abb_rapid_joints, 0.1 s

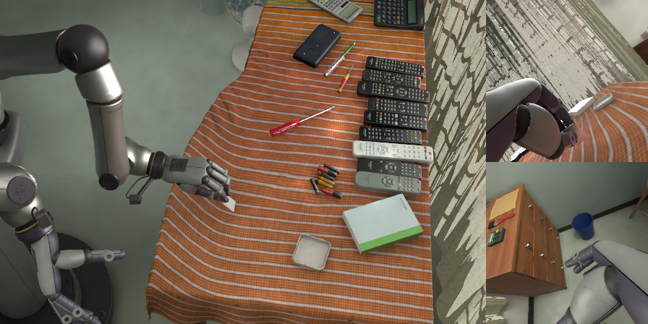R joints -19 20 110 107 -51 11, 525 -201 269, 81 19 -56, -15 -85 -50, 106, tips 16 -12 136, 28 115 137, 6 116 138, -18 116 134. L joints -12 61 115 21 -77 -23, 637 147 63, 67 7 -74, -74 -4 -67, 0, tips 17 -44 135, 23 -59 137, 5 -58 137, -12 -55 134. Camera 863 -549 1307, -14 54 -83, 97 25 1
T_ROB_R: MoveAbsJ [-18.9,19.9,109.7,107.3,-51.3,11.0], vmax, fine, tool0;
T_ROB_R: g_MoveTo 105.6;
T_ROB_R: Set_thumb [16.4,-12.1,135.7];
T_ROB_R: Set_index [28.4,114.7,137.3];
T_ROB_R: Set_middle [5.5,115.7,137.9];
T_ROB_R: Set_ring [-17.6,115.8,133.9];
T_ROB_L: MoveAbsJ [-12.5,61.1,114.5,20.9,-77.1,-23.4], vmax, fine, tool0;
T_ROB_L: g_MoveTo 0.0;
T_ROB_L: Set_thumb [17.0,-44.1,135.3];
T_ROB_L: Set_index [23.1,-58.7,137.2];
T_ROB_L: Set_middle [5.5,-57.9,137.3];
T_ROB_L: Set_ring [-12.1,-54.9,133.9];

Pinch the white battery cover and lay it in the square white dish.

T_ROB_L: MoveAbsJ [-11.7,62.0,103.5,18.4,-65.9,-26.9], vmax, fine, tool0;
T_ROB_L: Set_thumb [17.4,-47.7,134.0];
T_ROB_L: Set_index [23.2,-54.5,135.6];
T_ROB_L: Set_middle [5.5,-54.9,135.9];
T_ROB_L: Set_ring [-12.3,-54.8,133.9];
